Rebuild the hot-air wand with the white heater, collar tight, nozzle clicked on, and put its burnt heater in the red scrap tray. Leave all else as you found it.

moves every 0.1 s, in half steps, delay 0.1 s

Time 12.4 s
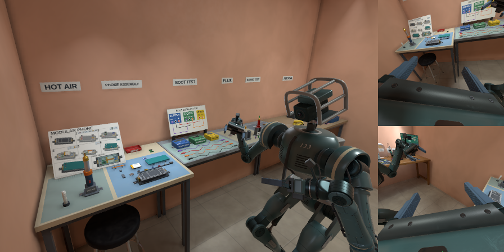C517 R571602527471517406408468523110e614663576 L578606408430525567570543557110e656657371

hold
E490506
E464520
E433537
E409550
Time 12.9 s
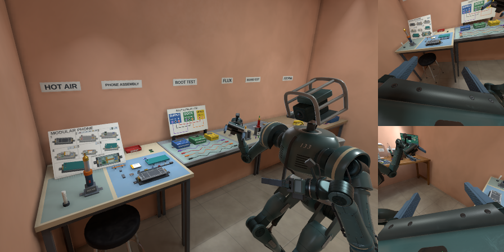C517 R571602527471517406408468523110e614663576 L578606408430525567570543557110e656657371

E405552
E423543
hold
hold
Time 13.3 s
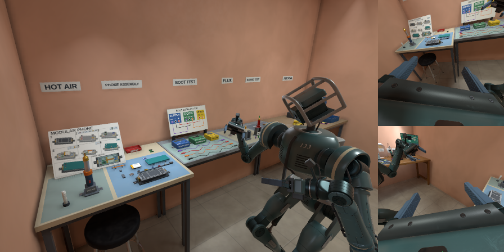C517 R571602527471517406408468523110e614663576 L578606408430525567570543557110e656657371

hold
hold
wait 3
R500498500 L500498500
R500492500e500492500 L500492500e500492500
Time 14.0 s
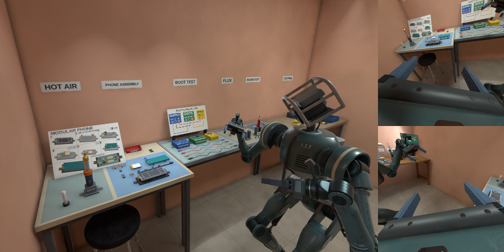C517 R571602527471517406408468523110e614663576 L578606408430525567570543557110e656657371

R500484500e500484500 L500484500e500484500
R500476500e502474498 L500476500e502474502
R500466500e502466498 L500468500e502466502
R500458500e500458500 L500458500e500458500
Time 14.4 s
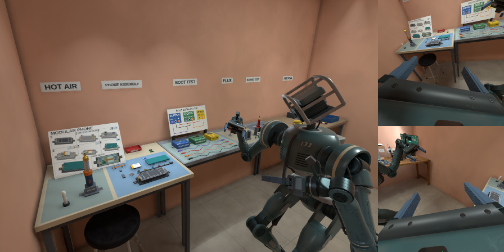C517 R571598527471517406408468523110e614659576 L578602408430525567570543557110e655653371

R500450500e495452505 L500450500e495452497
R500446500e493450507 L500446500e493450493
R500452500e497454505 L500452500e497454496
R500458500e500458500 L500458500e500458500
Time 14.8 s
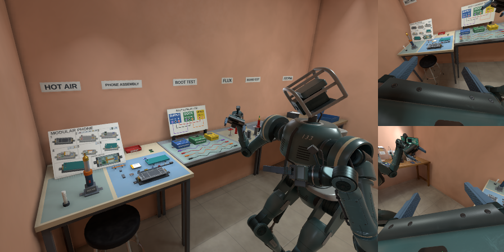C517 R571587527471517406408468523110e613649577 L578592408430525567570543557110e655643370

R500460500e502460498 L500460500e500460502
R500460500e502460498 L500458500e500460500
R500458500e500458500 L500458500e500458500
R500460500e500460500 L500460500e502460500
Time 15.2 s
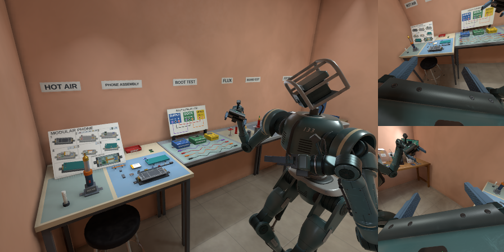C517 R571578527471517406408468523110e613640577 L578582408430525567570543557110e655634370

R500458500e500460500 L500460500e500460500
R500460500e502460498 L500460500e500460502
R500460500e502458498 L500458500e500458502
R500458500e500458500 L500458500e502458500
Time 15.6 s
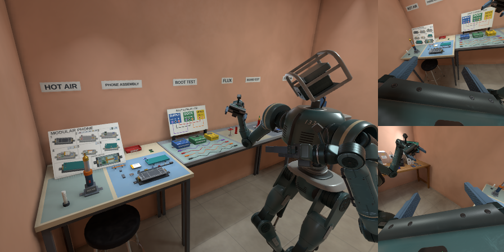C517 R571569527471517406408468523110e613631577 L578573408430525567570543557110e655625370

R500458500e498458502 L500458500e500458500
R500462500e500462500 L500462500e500462500
R500462500e500462500 L500462500e500462500
R500460500e500460500 L500460500e500460500
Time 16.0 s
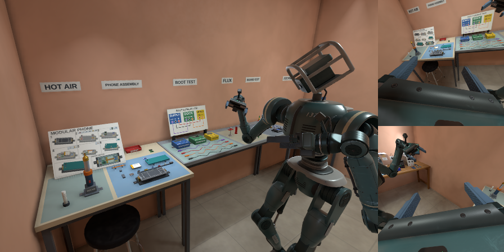C517 R571559527471517406408468523110e613620577 L578563408430525567570543557110e655614370

R500460500e502460498 L500460500e500460502
R500458500e500458500 L500458500e500458500
R500460500e500460500 L500460500e502460500
R500460500e500460500 L500460500e500460500
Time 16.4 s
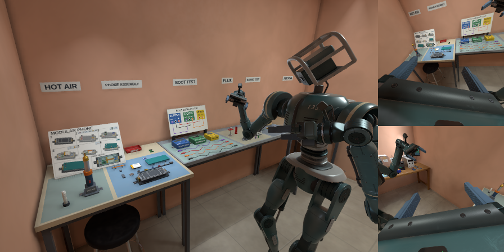C517 R571551527471517406408468523110e613613577 L578555408430525567570543557110e655607370

R500460500e500460500 L500460500e500460500
R500464500e502464498 L500464500e502464502
R500472500e507468493 L500472500e507468505
R500482500e509478492 L500482500e507478507
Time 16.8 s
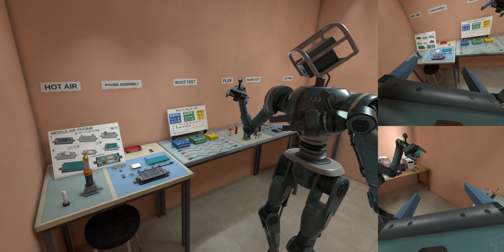C517 R571542527471517406408468523110e613604577 L578547408430525567570543557110e655598370

R500492500 L500492500
hold
hold
hold
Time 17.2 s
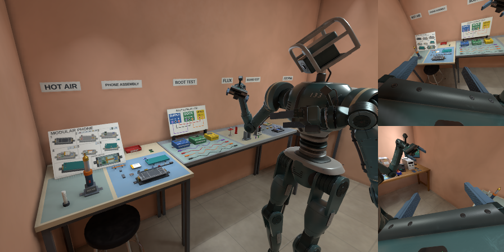C517 R571540527471517406408468523110e614602576 L578545408430524567570543557110e656595371

hold
hold
R500498498
R501496494500496502500
R502492489499494504500
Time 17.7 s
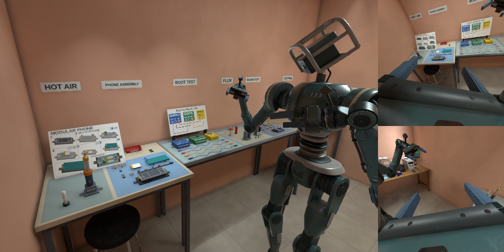C517 R571540527471517406408468523110e614601576 L578545408430525567570543557110e656595371

R504490487499492504500
R505488483499488506500
R504486479499486506500
R506484477497484507500
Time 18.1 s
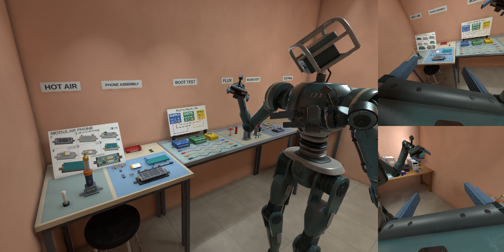C517 R572538524478515404408464516110e611600576 L578545408430525567570543557110e656595371

R507480474498482509500
R509478470498480511500
R512476467498478511500
R514476465498476511500e471478508
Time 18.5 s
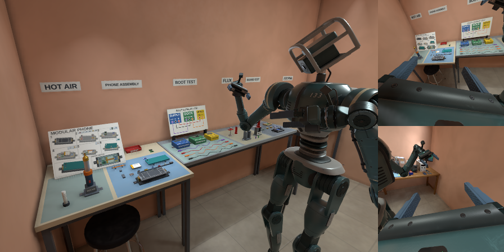C517 R573534518491513401409458503110e606598577 L578545408430525567570543557110e656595371

R516476464498474511500e471476508
R518476464496474511500e468476504
R517476462496474511500e466472504
R519476462498474509500e467468506
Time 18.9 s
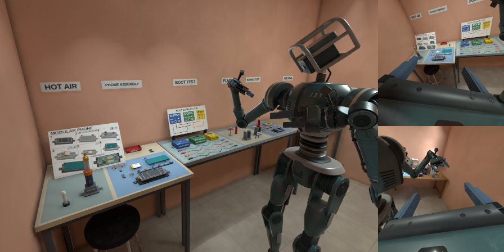C517 R577528510509511401414451487110e599592578 L578545408430525567570543557110e656595371

R519476462498474509500e467464506
R519476462497474507500e467462506
R519478462497474505500e467460506
R516482464499478504500e471460508
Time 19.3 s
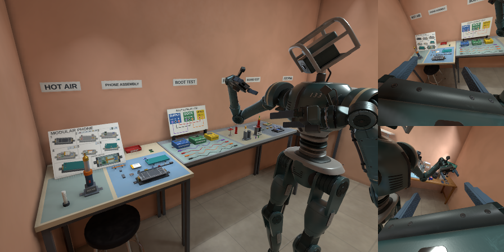C517 R581523501528510405421446471110e591585579 L578545408430525567570543557110e656595371

R514484465498480502500e473456509
R510484466498480500500e476454511
R506486466498484498500e480452512
R500490467500488498500e485450515
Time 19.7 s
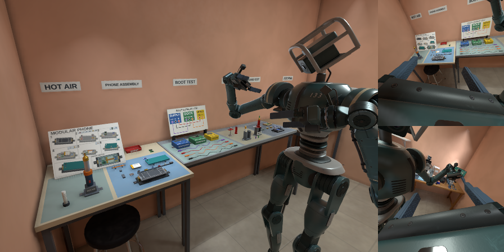C517 R583519493542510410427444460110e585575581 L578545408430525567570543557110e656595371

R494494471499492496500e489450516
R489496472499496494500e493452518
R479498473499500492500e497450519
R471500477498504490500e501452518
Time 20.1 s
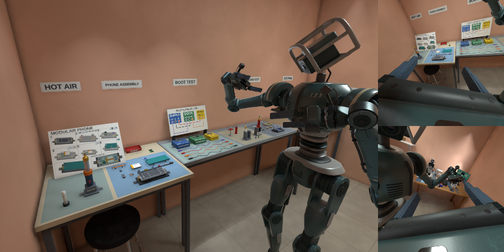C517 R581518486547508412427447456110e582564584 L578545408430525567570543557110e656595371

R463504478498508490500e506452521
R454506482498514490500e510452522
R444504484494518489500e512458520
R434502482489524484500e511466516
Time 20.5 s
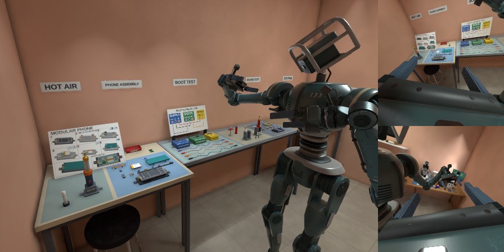C517 R572518482541502409420452464110e583553589 L578545408430525567570543557110e656595371

R422504474484532479500e508476511
R410510464481540475500e500486502
R400520458483546473500e493492495
R403536459489548472500e488500488
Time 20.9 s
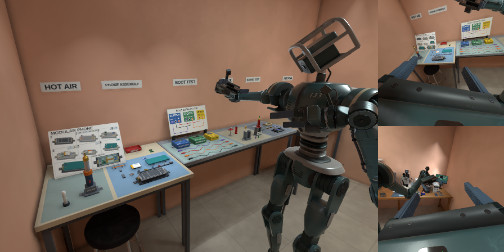C517 R553520476514485402407463492110e584548591 L578545408430525567570543557110e656595371

R409552462496548470500e485502486
R416568467504548469500e483502483
R424578474511546470500e483506483
R434584482516542468500e482506481
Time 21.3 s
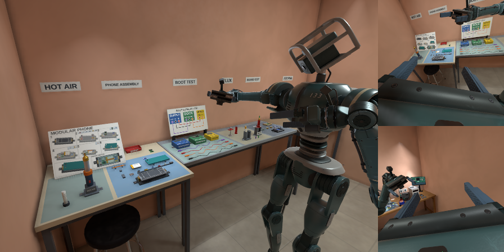C517 R533533469475485404405485527110e581548588 L578545408430525567570543557110e656595371

R443588490522540467500e482504479
R449586501522540467500e485504483
R459584508524536467500e485504483
R468578514524534465500e485502483
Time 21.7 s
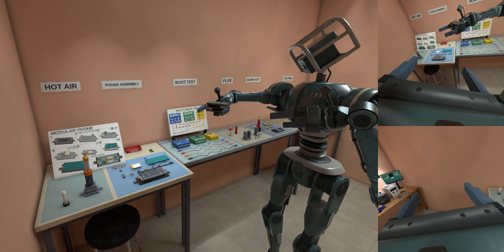C517 R521552468447510416415501553110e577549584 L578545408430525567570543557110e656595371

R477572521524532465500e487502486
R486564525524530467500e487502484
R493558530524528467500e489504486
R502550530522524467500e489500486
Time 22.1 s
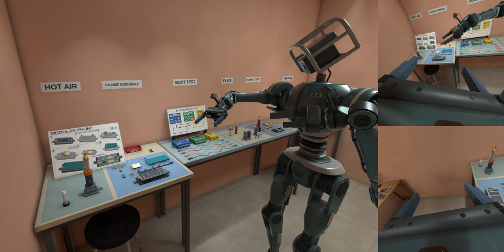C517 R517567473436539434431510572110e574550580 L578545408430525567570543557110e656595371

R508546531521522470500e489498484
R514540530521520472500e489500486
R518534529521518474500e489498486
R522532530522516476500e492502489
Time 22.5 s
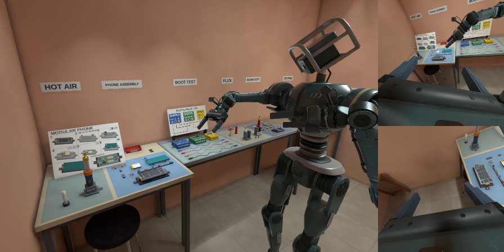C517 R520577479439563451446513583110e572550577 L578545408430525567570543557110e656595371

R524528530520514476500e491500485
R526524528518512478500e492498487
R525520526519510480500e492502487
R527516523517508483500e494502491
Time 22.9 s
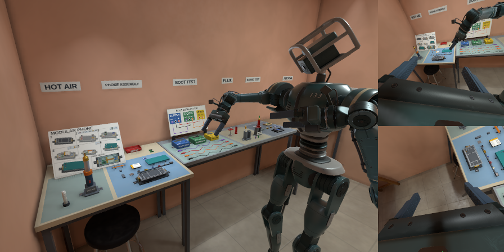C517 R525583485447579468457508590110e571550575 L578545408430524567570543557110e656595371

R524514522515506485500e497502494
R522510520514506485500e494500491
R519510517512504488500e495498493
R517506513510504490500e498502498
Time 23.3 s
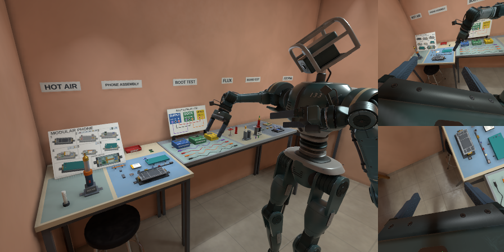C517 R531586490456587479462503592110e569550573 L578545408430524567570543557110e656595371

R514502512507502493500
R510504510505502495500
R505502505504502497500
hold
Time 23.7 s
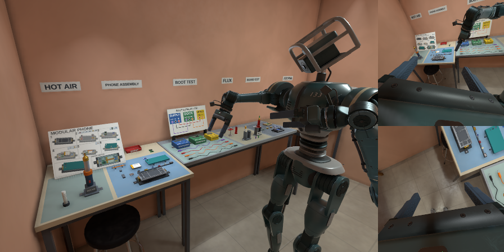C517 R534587492460590484463500593110e569550573 L578545408430525567570543557110e656595371

R500500500
hold
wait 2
B502500500
B506501499
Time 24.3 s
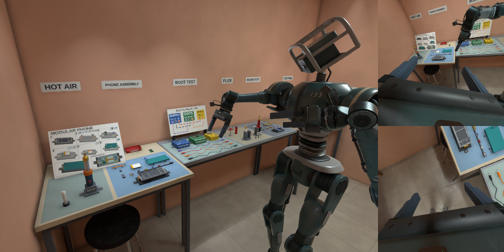C517 R534587492461591484464500593110e569550572 L578545408430525567570543557110e656595371

B513502497
B520502496
B527503495
B533503494
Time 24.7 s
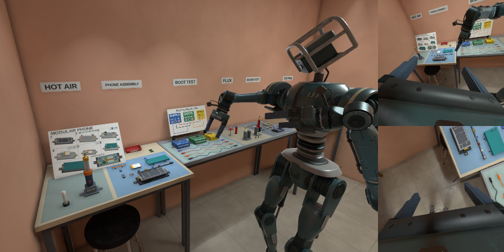C517 R528586490460590485464500593110e565550571 L572544406431524568570543556110e651595369

B538504493
B543505493
B548506492
B553506490
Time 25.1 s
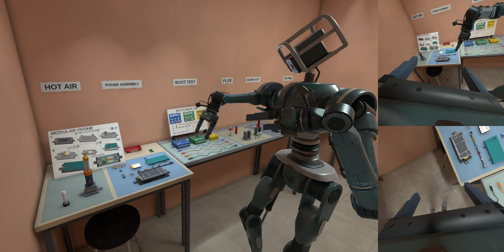C517 R512586486460591486466500594110e552550566 L554544401432525569572543555110e634595362

B558506489
B561506489
B564506488
B567507487
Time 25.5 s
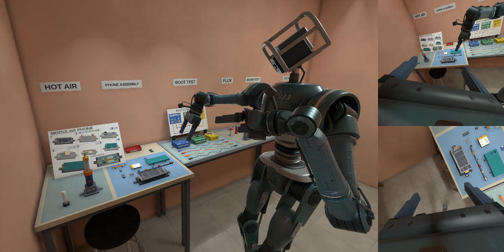C517 R489587480460591487469500595110e532550559 L528545393435525572574543553110e607595353

B570508487
B571508487
B572507487
B571507487
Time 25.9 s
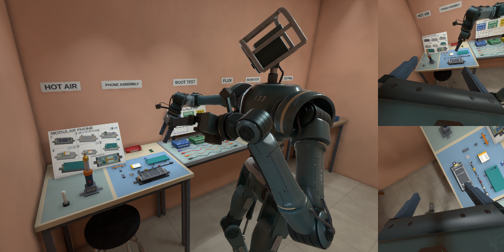C517 R461587474459591489473500596110e508550551 L496545386438525574576543550110e574595342

B571507487
B570507487
B568507488
B567507488
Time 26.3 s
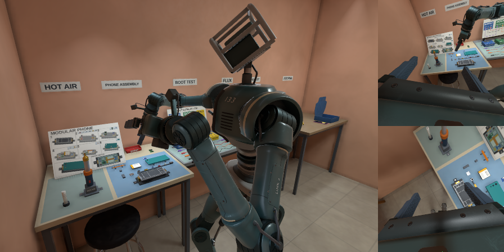C517 R432587469459591490477500597110e482550544 L464545380441525577578543546110e540595333

B564507488
B561507489
B557506490
B554506490
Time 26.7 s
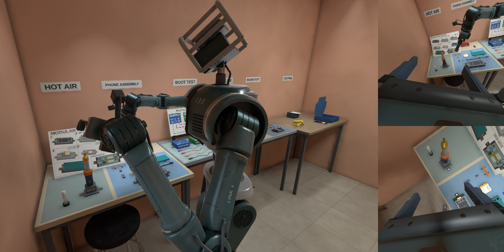C517 R406587465458591492481500598110e458550539 L435545375443525579579543544110e509595325

B549505491
B543505492
B538504493
B532504494
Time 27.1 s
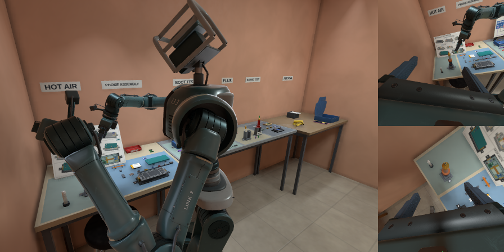C517 R387587463458591493483500599110e440550535 L413545372445525580580543542110e485595320

B526503495
B520502496
B514501498
B507501499
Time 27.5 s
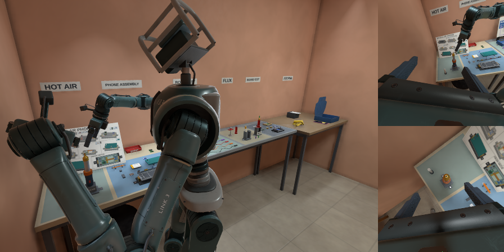C517 R377587463458591493485500599110e429550533 L401545371447525581581543540110e470595318

hold
hold
hold
hold
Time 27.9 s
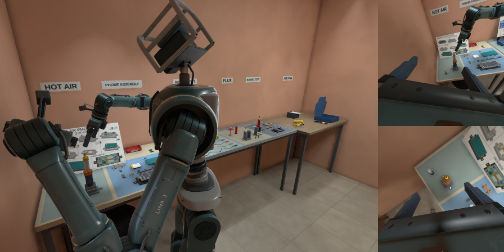C517 R377586462458591493485500599110e428550533 L402544371447524581581543540110e469595317

hold
hold
hold
R486510504500502500460
R471526508500502500460
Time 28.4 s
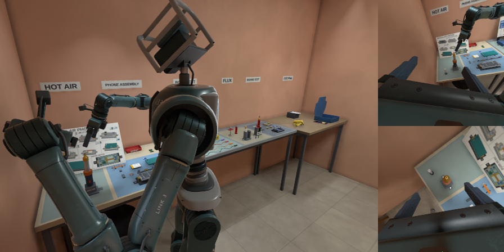C517 R376587462458591493485500599110e428550533 L401545371447525581581543540110e469595317

R457546512500504500460
R450564515500506500460
R462576512500504500460
R481580506500502500467
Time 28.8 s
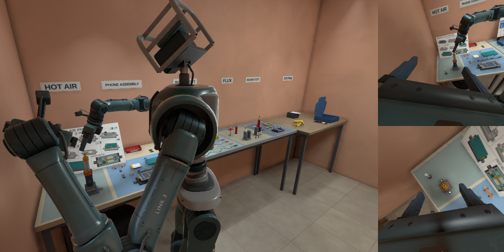C517 R368596465458591495488500599081e428554532 L401545371447525581581543540110e469595317

R494566501
R499544498
R500522500
hold
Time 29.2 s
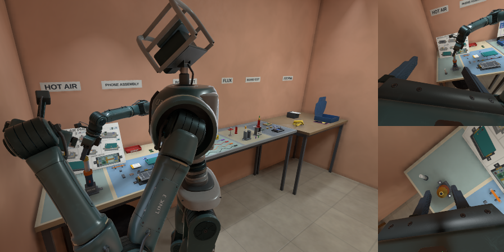C517 R365610466458591496489500599048e428559531 L401545371447525581581543540110e469595317

hold
hold
R501506502500500500487
R499512503500500500467
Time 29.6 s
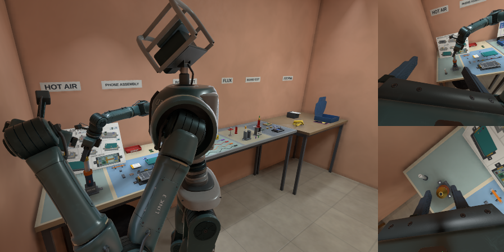C517 R365611466458591495489500599047e429560531 L401545371447525581581543540110e469595317

hold
hold
R500500500
R500498500
